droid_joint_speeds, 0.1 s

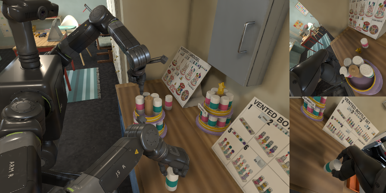R joints 81 81 -76 123 60 -64 50, 452 -350 140, 0 0 -100, 100 -4 0, 22, tips 15 21 124, 16 71 125, 6 44 69, -10 40 62, -21 40 56. L joints 132 -1 -115 88 116 -105 158, 432 26 253, 0 0 -100, -10 -99 0, 29, tips 15 -16 124, 15 -77 126, 6 -43 69, -10 -41 60, -21 -40 55. Torso joints 235. Base. Camera 277 -700 675, 20 82 -53, 97 -24 -2

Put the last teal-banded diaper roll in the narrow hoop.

[0.30, -0.48, 0.17, 0.34, 0.00, -0.84, 0.73, 0.93, -0.001, -0.001, 0.009, 0.000, 0.000, 0.000, 0.000, 0.000, -0.017, 0.000, 0.000, -0.012, 0.000, 0.000, 0.000, -0.06, 0.23, -0.14, -0.05, -0.46, 0.19, -0.67, 0.62, 0.000, 0.000, 0.000, 0.000, 0.000, 0.000, 0.000, 0.000, 0.000, 0.000, 0.000, 0.000, 0.000, 0.000, 0.000, -0.004, 0.000, 0.000, 0.00]
